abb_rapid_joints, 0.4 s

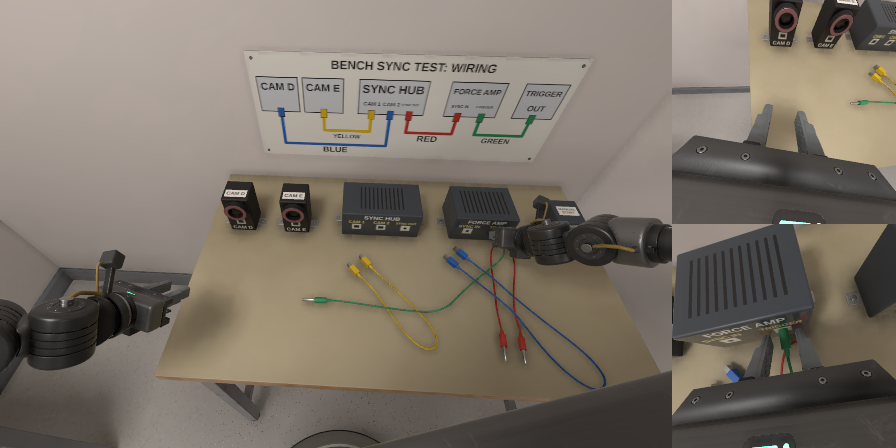R joints 57 69 -102 94 -8 -33 -71, 536 -537 52, 63 -16 -76, -25 -97 0, 32. L joints 44 60 -73 127 -28 -44 -94, 484 234 151, 61 -35 -71, -50 -86 0, 32. Torso joints 816. Base. Camera 124 -15 726, 62 -13 -78, -20 -98 0
T_ROB_R: MoveAbsJ [57.0,68.8,-101.7,93.6,-7.9,-33.2,-71.3], vmax, fine, tool0;
T_ROB_R: g_MoveTo 32.5;
T_ROB_L: MoveAbsJ [44.5,59.8,-73.5,127.1,-27.7,-43.7,-94.1], vmax, fine, tool0;
T_ROB_L: g_MoveTo 32.2;
Set_torso [816.1];
Set_base [0.0,0.0,0.0];

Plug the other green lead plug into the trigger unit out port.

T_ROB_R: MoveAbsJ [57.4,71.0,-101.5,97.7,-8.4,-35.1,-71.4], vmax, fine, tool0;
T_ROB_L: MoveAbsJ [44.3,59.9,-73.4,127.3,-27.5,-43.7,-94.3], vmax, fine, tool0;
